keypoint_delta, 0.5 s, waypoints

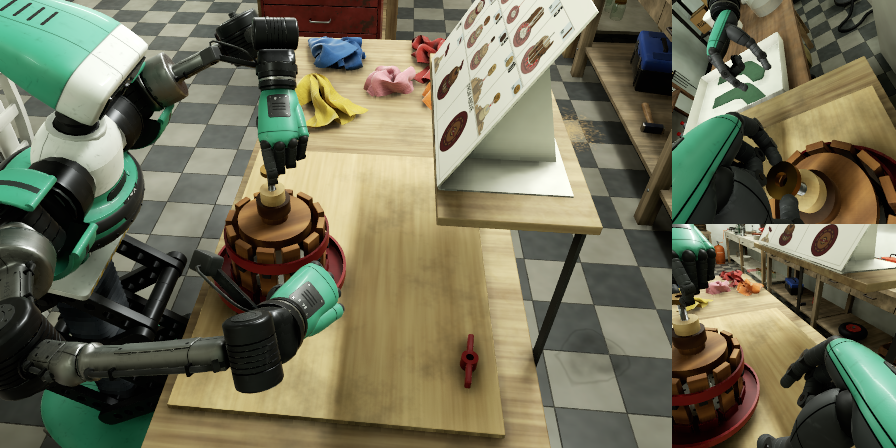R -65 585 521, -26 79 56, 75 -20 63, 32, tips 15 14 124, 15 79 126, 6 44 74, -10 41 66, -21 39 60. L -111 558 759, -7 100 -2, -16 0 99, 17, tips 17 -24 106, 17 -69 107, 6 -45 65, -10 -42 57, -21 -41 52. Base. Camera 826, -1 66 75, 100 1 0

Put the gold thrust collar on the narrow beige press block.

R500500500t500499500m500500500r500500499l501499499 L499511502504500482499499512t500498499i500504499m500500500r500500500l501501501 B500500500
